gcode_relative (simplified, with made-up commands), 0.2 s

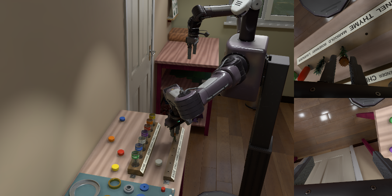R 397 -320 366, 0 0 -100, 0 100 0, 110. L 322 194 86, 7 -21 -98, 48 86 -16, 24. Base. Camera -45 1392 912, 36 -82 -44, -91 -41 1

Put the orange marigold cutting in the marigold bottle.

T2 G91 G1 X-0.1 Y0.0 Z-0.6 A-0.1 B0.2 C0.0 S20.7
